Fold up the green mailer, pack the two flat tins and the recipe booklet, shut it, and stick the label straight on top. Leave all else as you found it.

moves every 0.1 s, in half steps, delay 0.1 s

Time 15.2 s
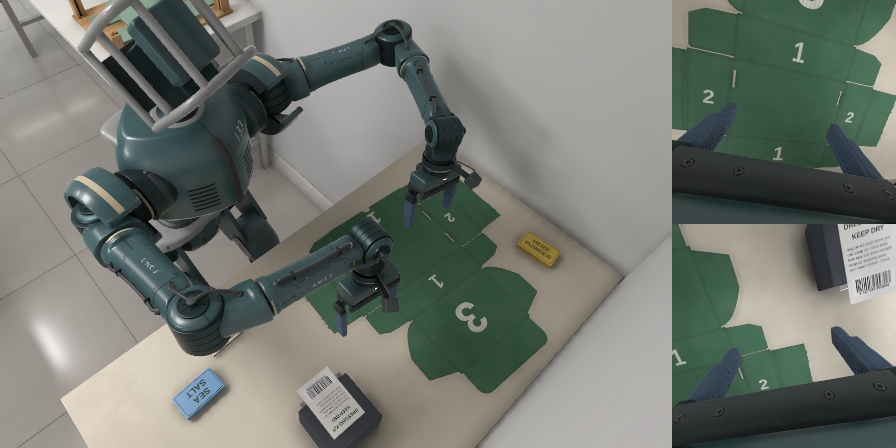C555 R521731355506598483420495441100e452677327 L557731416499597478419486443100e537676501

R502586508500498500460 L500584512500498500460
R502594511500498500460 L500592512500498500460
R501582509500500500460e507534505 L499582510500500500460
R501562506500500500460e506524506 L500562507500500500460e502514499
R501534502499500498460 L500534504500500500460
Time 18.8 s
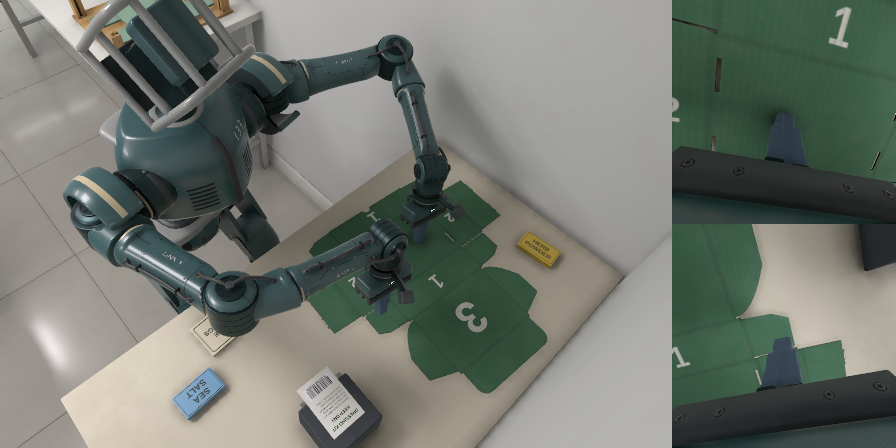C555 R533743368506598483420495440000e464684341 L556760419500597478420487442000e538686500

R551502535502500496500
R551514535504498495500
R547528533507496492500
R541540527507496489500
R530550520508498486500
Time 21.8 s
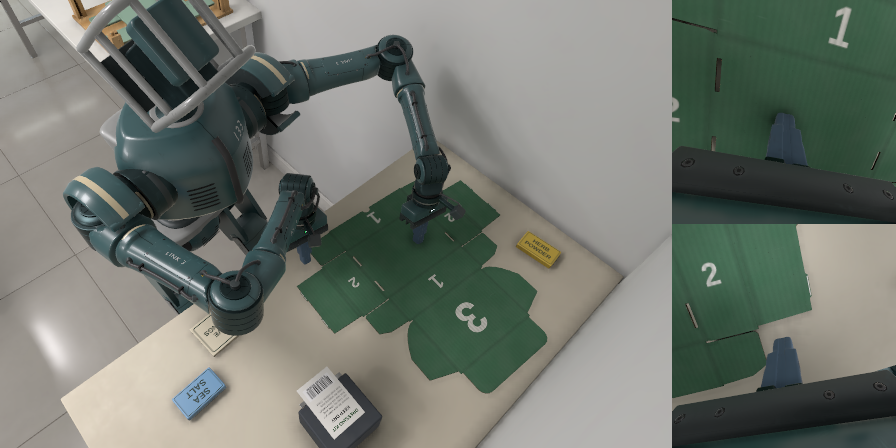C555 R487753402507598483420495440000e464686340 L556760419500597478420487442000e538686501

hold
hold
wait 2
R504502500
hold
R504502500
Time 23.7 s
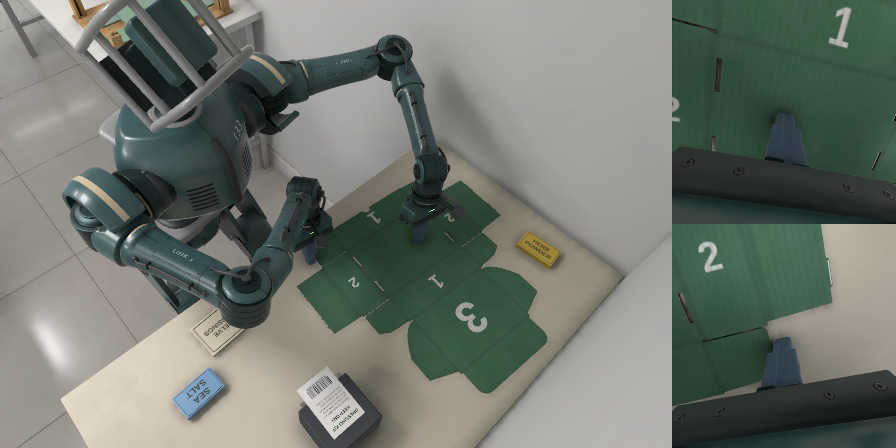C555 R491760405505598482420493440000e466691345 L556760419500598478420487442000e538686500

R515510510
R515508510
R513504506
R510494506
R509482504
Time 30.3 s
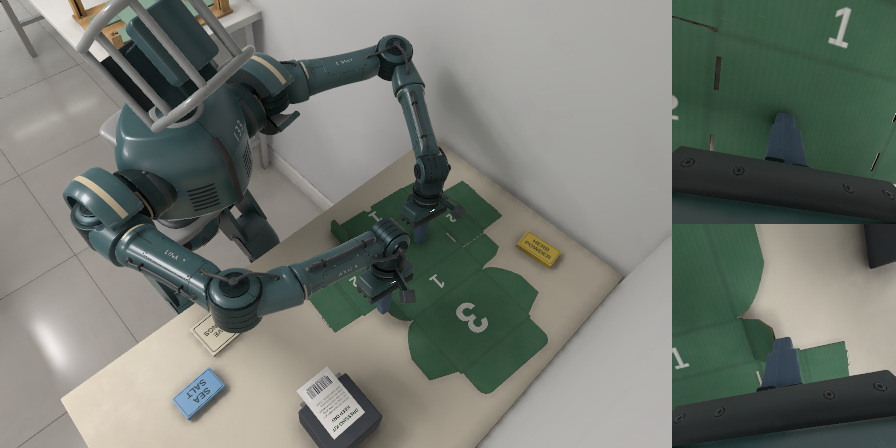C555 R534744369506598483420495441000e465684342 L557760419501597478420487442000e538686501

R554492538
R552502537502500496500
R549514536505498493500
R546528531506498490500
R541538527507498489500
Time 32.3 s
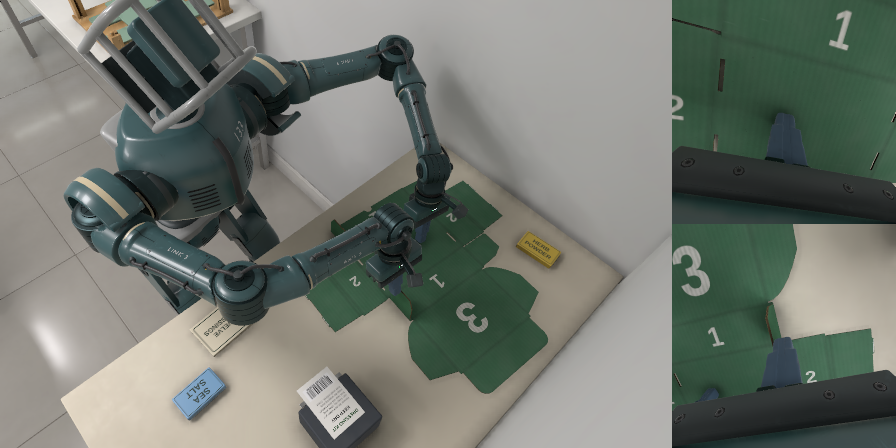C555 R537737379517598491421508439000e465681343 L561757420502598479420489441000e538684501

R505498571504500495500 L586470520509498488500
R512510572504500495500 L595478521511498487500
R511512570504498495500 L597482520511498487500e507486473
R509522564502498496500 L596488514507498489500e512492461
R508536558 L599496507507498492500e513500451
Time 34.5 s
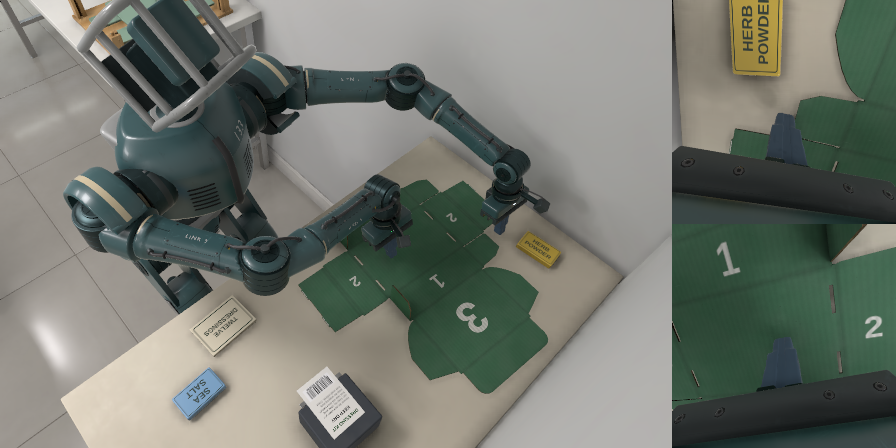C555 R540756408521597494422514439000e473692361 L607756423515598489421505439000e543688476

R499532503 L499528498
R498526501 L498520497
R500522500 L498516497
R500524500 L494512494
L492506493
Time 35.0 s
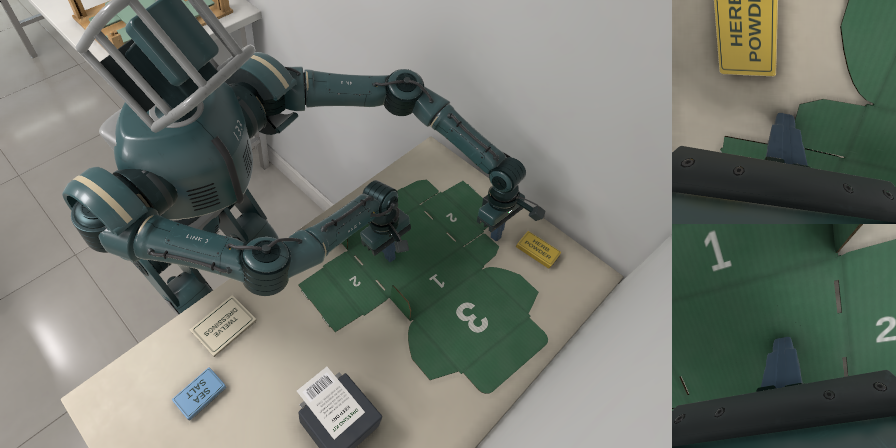C555 R540759408522597494422514439000e473694361 L607761422515598489421506439000e543690476

L494502494
L498500497
L498498497
L498494497
L497486495
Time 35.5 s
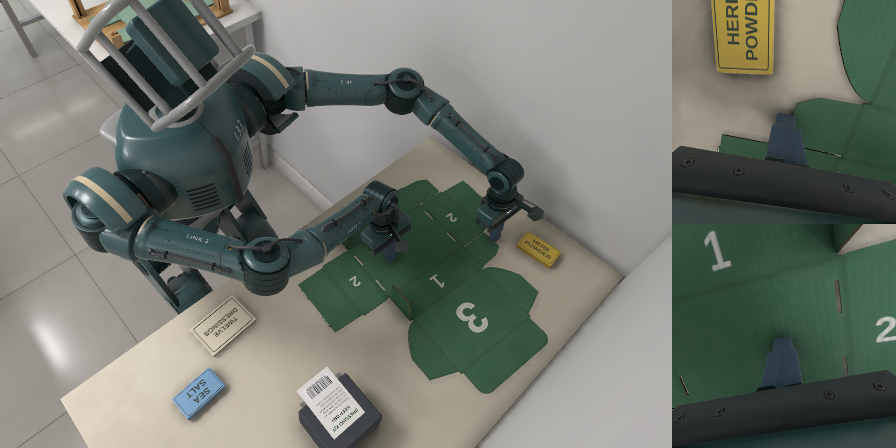C555 R540759408522597494422514439000e473694361 L606760422516598489421506439000e543690476

L494478494
L492468491e499476503
L487462489
L481460483
L474460478
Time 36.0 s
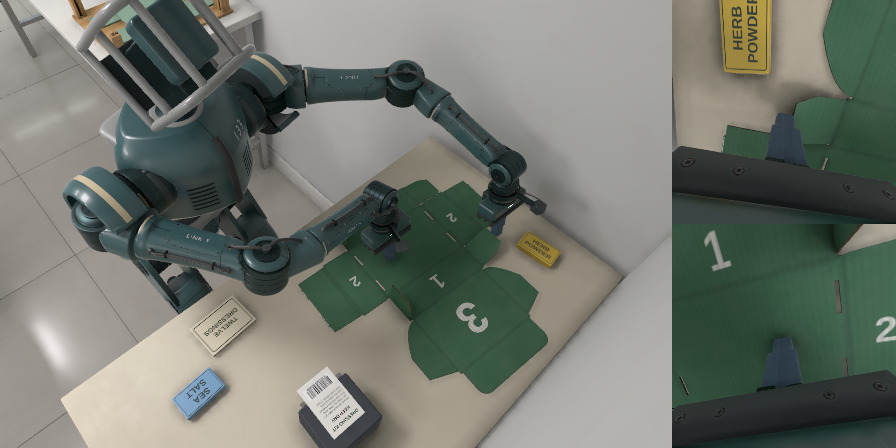C555 R540759408522597494422514439000e473694361 L604751420516598490421506439000e542685478

L464464470
L457472465
L452484461
L452494461499500503500
L453502463498500504500e500490493
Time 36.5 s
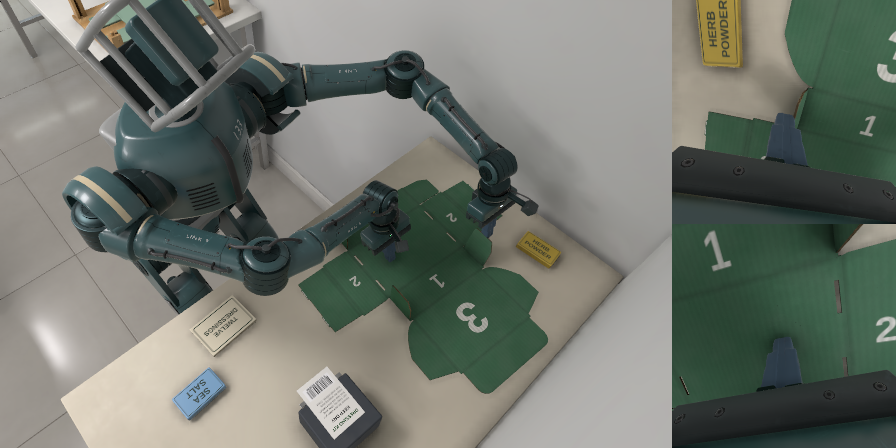C555 R540759408522597494422514439000e473694361 L592744412515598489421506439000e542680479

L453514463495502507500e500498493
L459530466493502511500e500506496
L467540471491502512500e503520494
L476548479491502512500e502526496
L483554487489504513500
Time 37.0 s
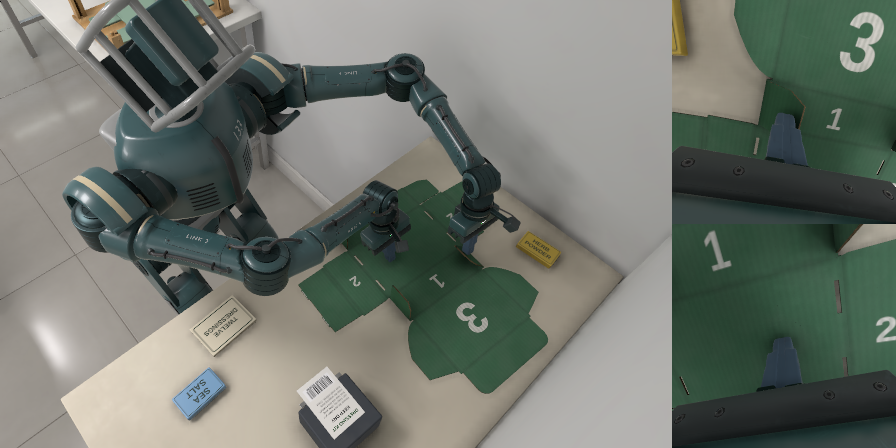C555 R540759408522597494422514439000e473694361 L582751403506598483420495441000e542683477

L493552492491502512500
L498542497494502510500
L501524497
L503506501
L507482505501500497500
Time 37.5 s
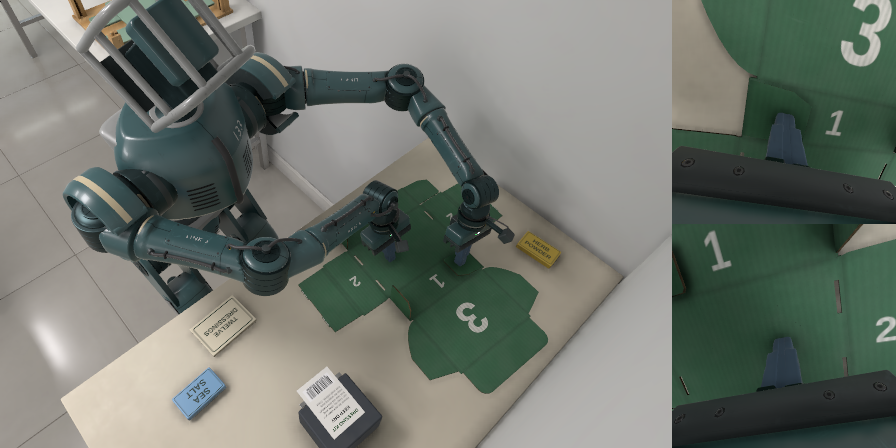C555 R540759408522597494422514439000e473694361 L580759402499598478419487442000e543688477

L516458512504498495500
L531442521505498493500
L543444530507498492500
L553460543507498492500e497476511
L552476553507498492500e497482518
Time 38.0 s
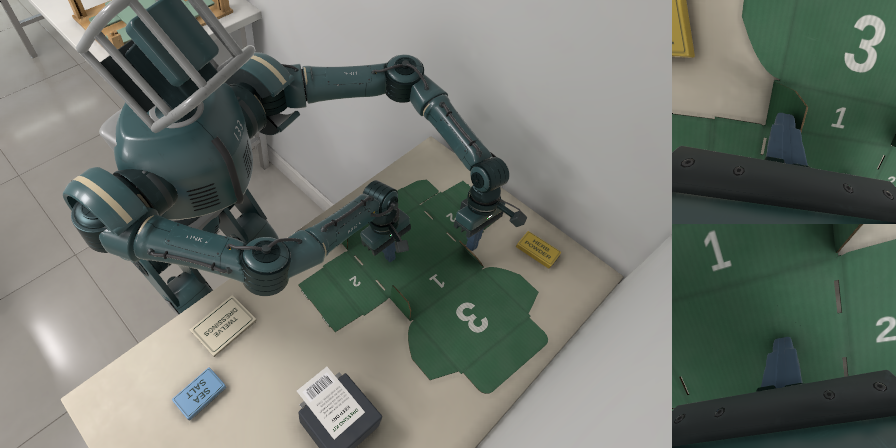C555 R540759408522597494422514439000e473694361 L588746409506598483420495441000e542682480

L531496572508498493500e492490546
L503510589506498494500e487498577
L481518594504498495500e480500593
L470518592
L466520589502500499500
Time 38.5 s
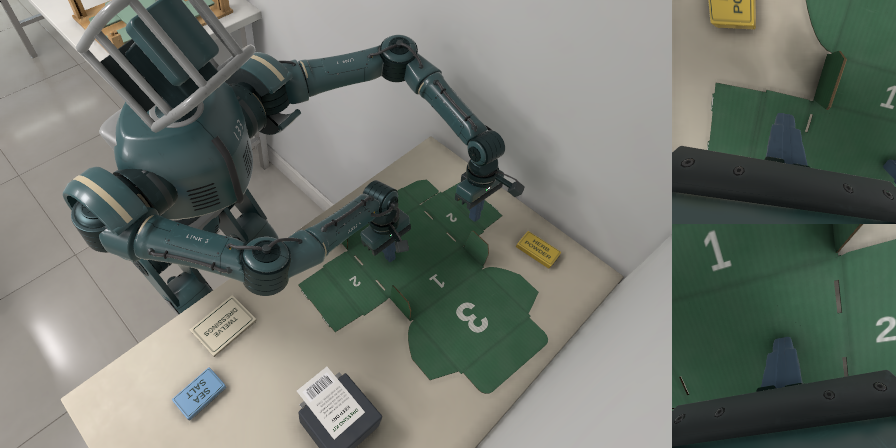C555 R540759408522597494422514439000e473694361 L588747432512598487420502440000e538681499

L467522591502500499500
L467520591502500499500
L466518589502500499500
L467518586502500499500
L469518583502500499500
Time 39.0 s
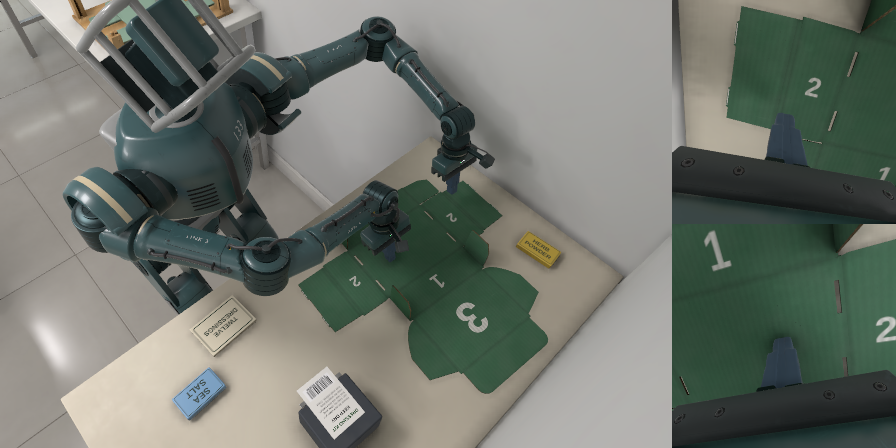C555 R540759408522597494422514439000e473694361 L579752456514598488421504439000e526686522

L475516568502500499500
L484514551
L493508527503500501500
hold
L502502499
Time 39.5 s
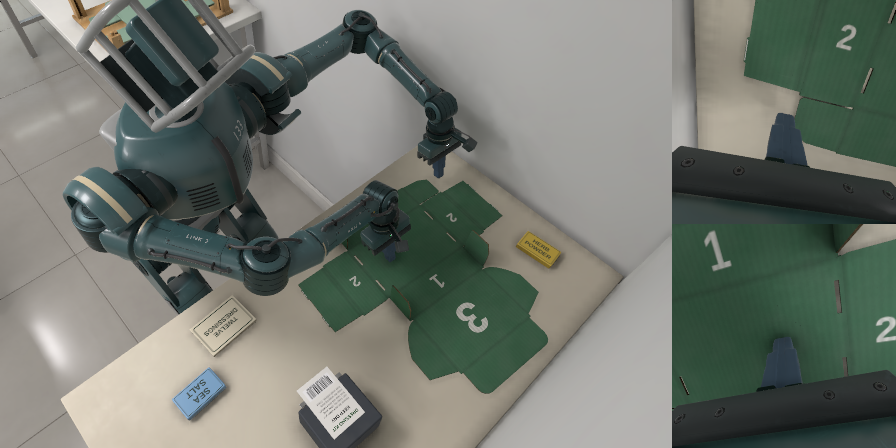C555 R540759408522597494422514439000e473694361 L574754467515598489420506440000e518689530

hold
hold
hold
L504504500
L504506500
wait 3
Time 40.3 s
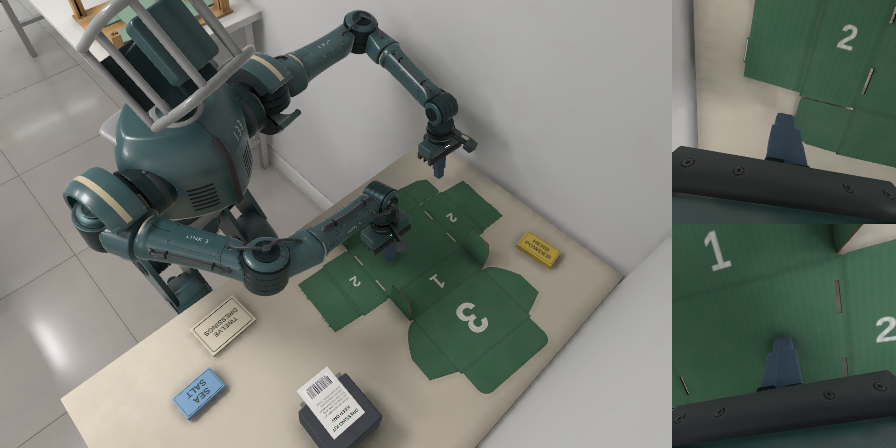C555 R540759408522597494422514439000e473694361 L574754467515598489421506440000e518688530

L502520499
L502538499
L499540498
L498530497
L494518494
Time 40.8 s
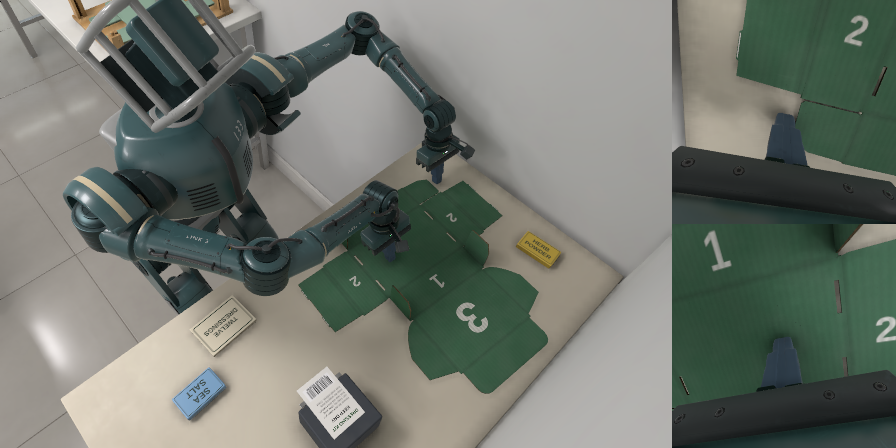C555 R540759408522597494422514439000e473694361 L574761467515598490421505439000e519689529

L493508492
L493506492
L494504494
L498502497
L498498497
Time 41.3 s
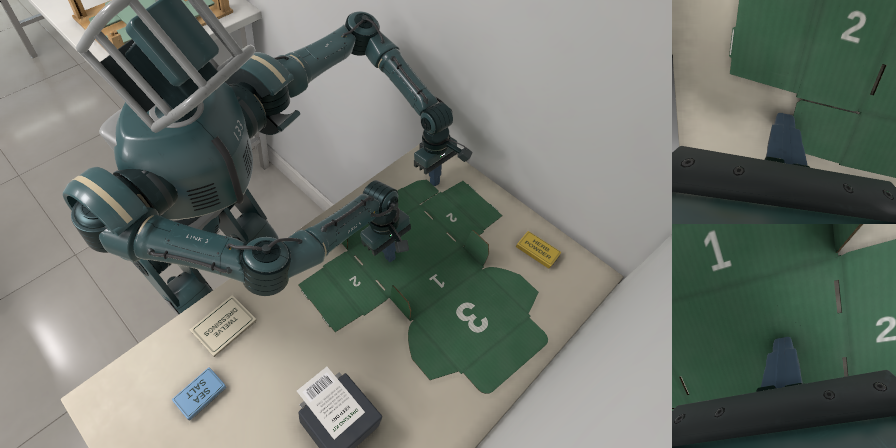C555 R540759408522597494422514439000e473694361 L573761466515598490421506440000e519689529

L498488497
L497476495
L493468492
L488464488
L481460483
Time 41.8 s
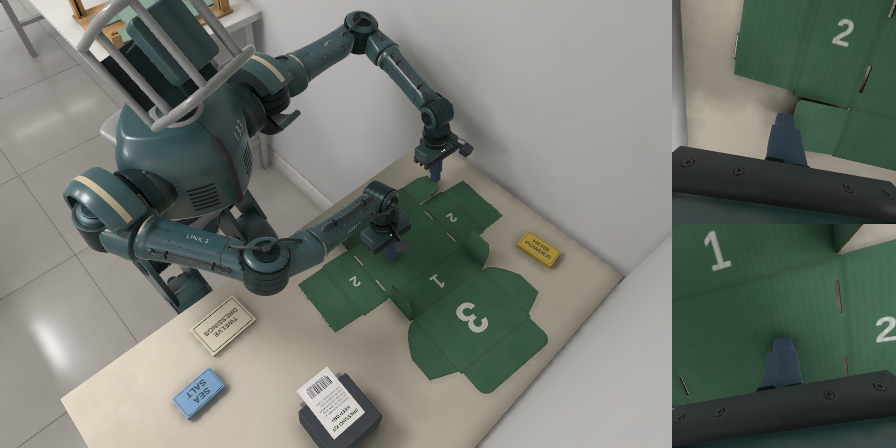C555 R540759408522597494422514439000e473694361 L572754465515598490421506439000e518689530

L474458478
L464462470
L457472465
L452484461
L451494459498500504500
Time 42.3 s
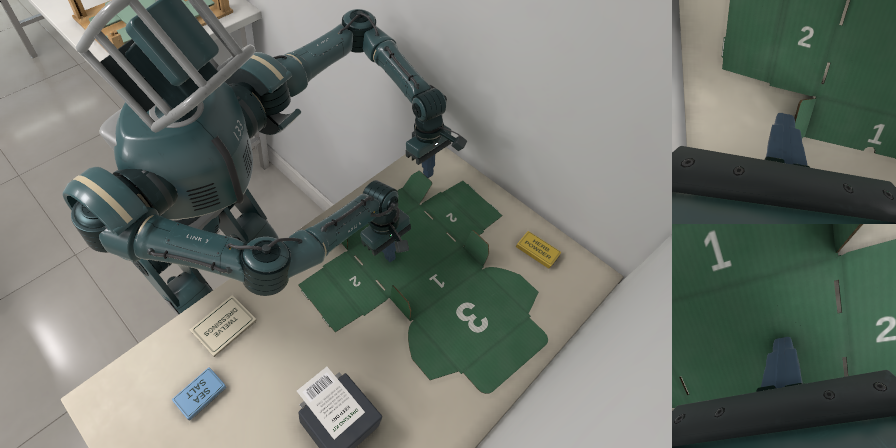C555 R540759408522597494422514439000e473694361 L562744458515598490421506440000e518688530

L452504461496500505500
L453516463494500506500
L459528466493502508500
Re501512502 L465540472491502512500e508496493
L476548479490502515500
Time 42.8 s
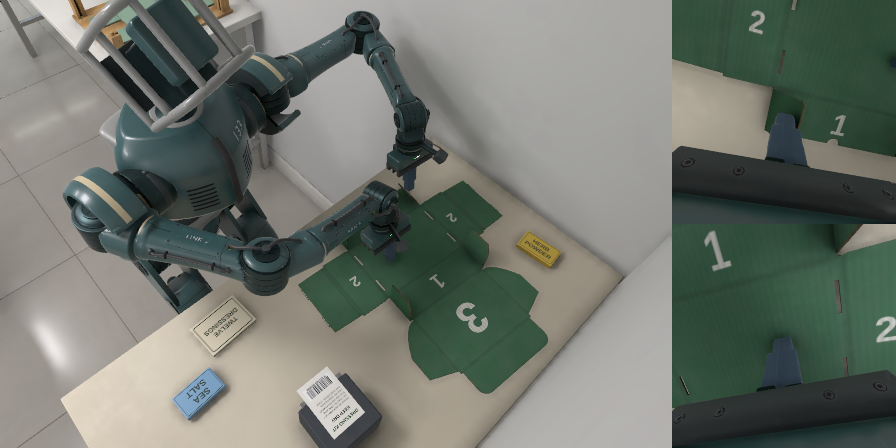C555 R540759408522597494422514439000e473694361 L550749449509598485420498440000e520687528

L485550486489504513500
L492550493491504512500
L498542497493502508500
L502524499
hold
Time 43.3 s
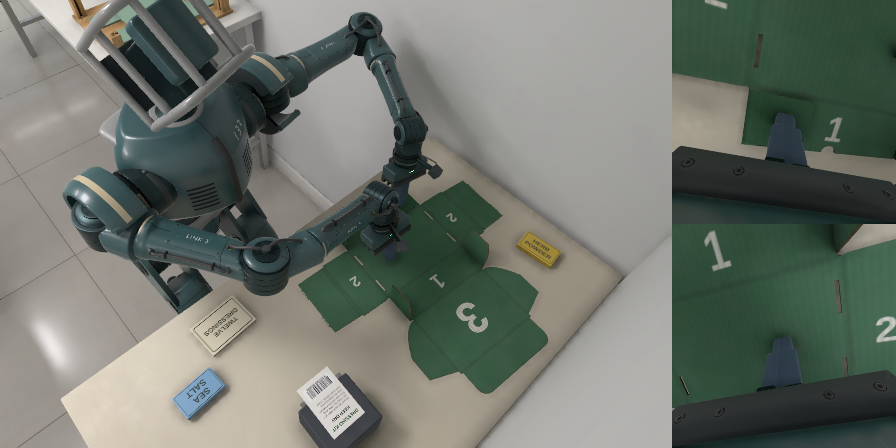C555 R540759408522597494422514439000e473694361 L547759447500597478419487442000e521688527

L502512499501500502500
hold
L504506500
L509484504502500499500
L518458511504498495500
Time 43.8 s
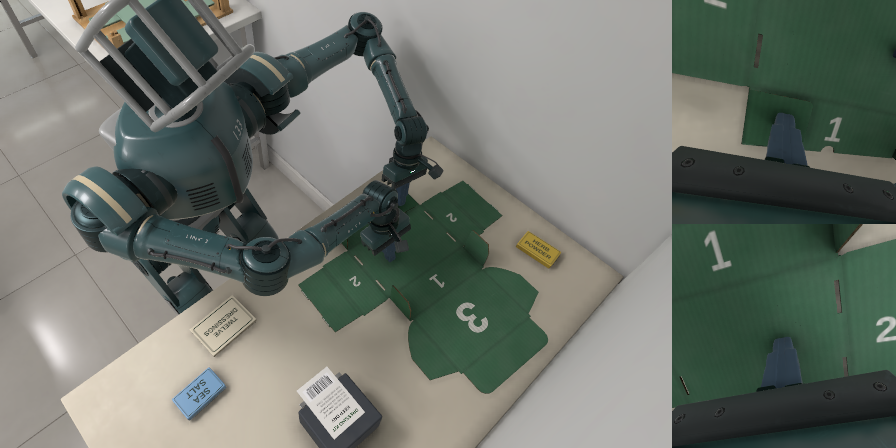C555 R540759408522597494422514439000e473694361 L548758447500598479419487442000e521688527

L531442521507498492500
R498522501501498502540 L544442532507500492540
R499514503501494502540 L553452539505504493540
R497502502500490504540 L553460539506508494540
R493482500500482504540 L536462525506516499540
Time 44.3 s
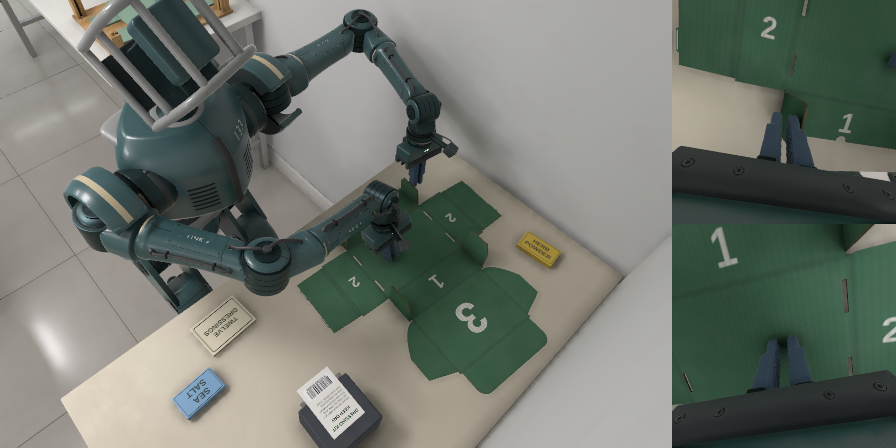C555 R540759409522598496424514436021e473694361 L559744456506598483418495443017e518688530

R493466500502478503540 L518464511504522502540
R497470502501486502540 L504480502502516503540
R499488503498494501540 L501494502501506502540
R501500502500500500540 L500500500500500500540
R502502499500500500540 L500502500500498500537
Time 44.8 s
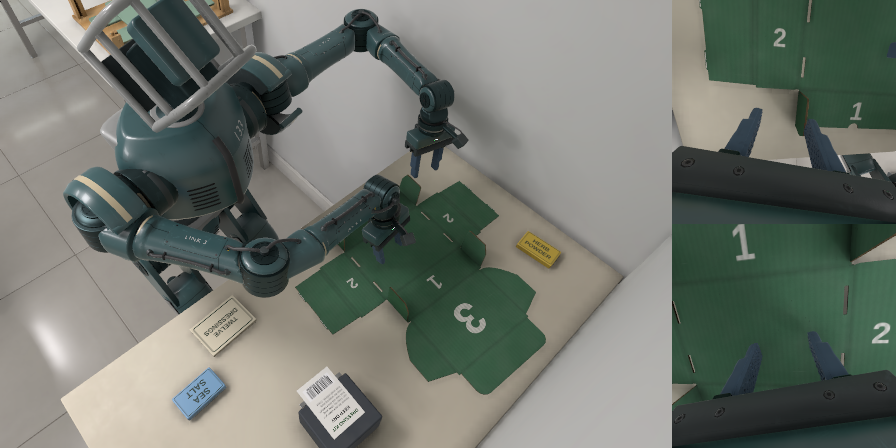C555 R539753409521598498431513429066e472691359 L561739457503599485412495453062e519687529

R500502500500500500540
R500502500500500500535 L500502500500500500500
R499500498 L501502497
R498500492500502500500 L500500493500502500500 B500500503
R495500487500504500500e498490489 L500500484 B500501507
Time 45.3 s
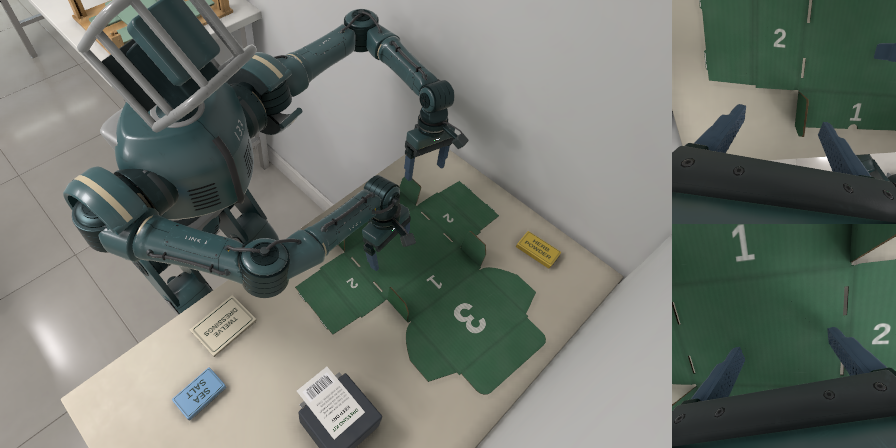C555 R539753409521598498431513429110e472691359 L561739457503599485412495452090e519686529

R491502480500504500500 L499500475500504500500e513492483 B501503511
R488500470500506500500 L499500466500506500500e519480477 B501504514
R485500465500508500500 L498500460500508500500e523482476 B502504518
R483504461500508500500 L495502457500508500500e524492473 B502504520
R484502461500508500500 L496502454500508500500e525490471 B502504521
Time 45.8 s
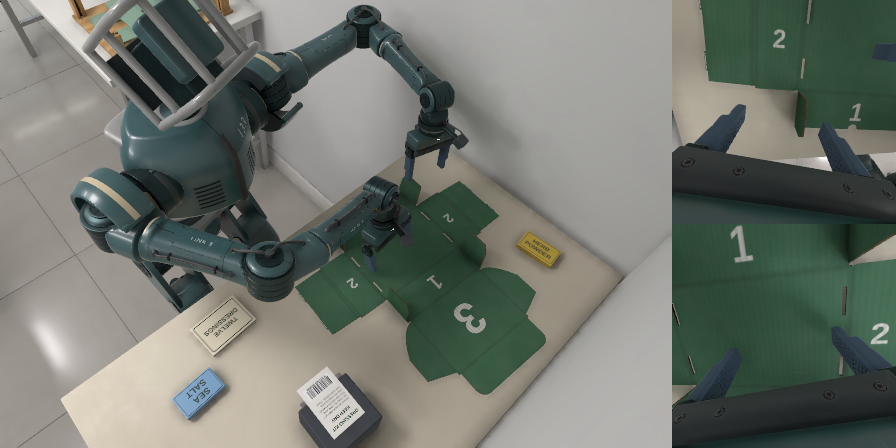C555 R539754409521598498431514429110e476689355 L561739457503599485412495452090e521684530

R483500462500508500500 L499500453500508500500e524486472 B501504521
R482500464500508500500 L497500457500508500500 B501504519
R487500467500506500500 L497500461500508500500 B501504517
R490500474501506502500 L499500470500506500500 B502503514
R492500482 L499500478500504500500 B501502511
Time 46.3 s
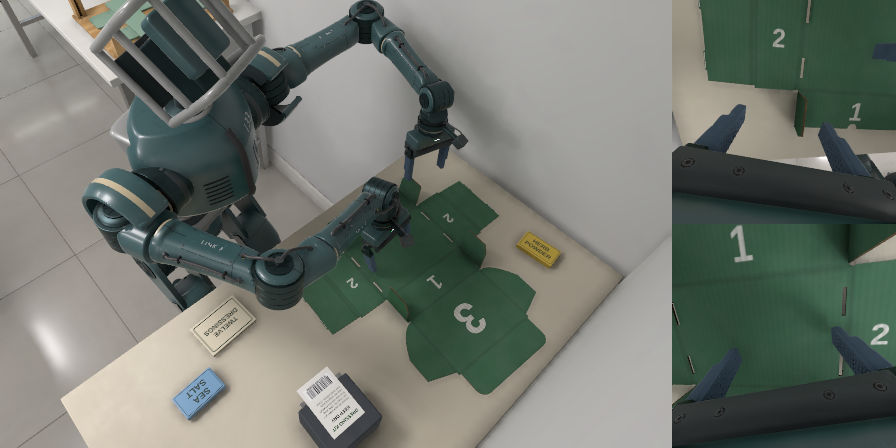C555 R539754409521598499431514429110e480688351 L561739457503599485412495452090e522681530

R495500489500502500500 L499500487 B501502506
hold
hold
L500502500
hold
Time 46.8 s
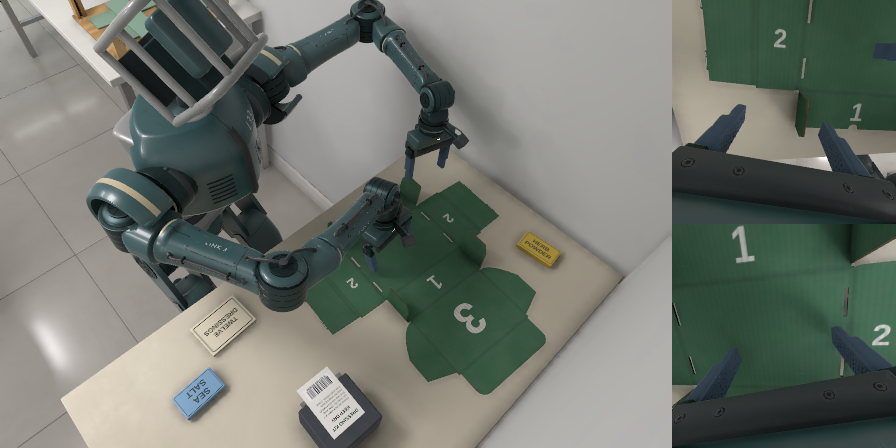C555 R539753409521598499431514429110e481688351 L561739457503599485412495452090e523681531

hold
R500500515499482498500 L497500499502520499500
R500500532497460497500 L494500496501540497500
R499502546496446495500 L491500495503554497500
R500502548496440495500 L490500497503560497500
